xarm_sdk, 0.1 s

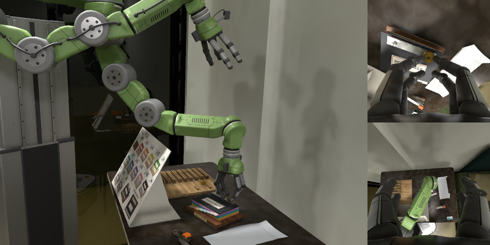R 465 405 579, 23 50 -83, 87 -48 -5, 126, tips 18 -74 147, 18 74 147, -18 74 147, -18 -74 147. L 483 451 93, 0 0 -100, 99 17 0, 14, tips 18 15 147, 18 -15 147, -18 -15 146, -18 15 147. Base. Camera 1086 -462 578, -66 72 -20, 73 68 2
right.set_servo_cartesian([465.0, 405.0, 579.4, -176.6, -33.3, 59.1])
right.set_gripper_position(850)
right.move_thumb(18.4, -73.9, 146.7)
right.move_index(18.4, 73.7, 146.7)
right.move_middle(-18.4, 73.7, 146.7)
right.move_ring(-18.4, -73.7, 146.7)
left.set_servo_cartesian([483.1, 451.5, 92.5, -179.8, 0.0, 99.8])
left.set_gripper_position(94)
left.move_thumb(18.3, 15.0, 146.8)
left.move_index(18.4, -15.0, 146.6)
left.move_middle(-18.4, -14.8, 146.5)
left.move_ring(-18.4, 14.6, 146.5)
base.move(0.0, 0.0, 0.0)

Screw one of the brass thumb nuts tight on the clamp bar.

right.set_servo_cartesian([464.7, 404.8, 579.5, -176.6, -33.3, 59.1])
right.move_thumb(18.4, -73.8, 146.7)
right.move_index(18.4, 73.6, 146.7)
right.move_middle(-18.4, 73.6, 146.7)
right.move_ring(-18.4, -73.6, 146.7)
left.set_servo_cartesian([491.3, 455.2, 92.5, -179.8, 0.0, 129.8])
left.set_gripper_position(92)
left.move_index(18.4, -14.8, 146.6)
left.move_middle(-18.4, -15.2, 147.1)
left.move_ring(-18.4, 15.0, 147.1)
base.move(0.1, 0.1, 0.0)
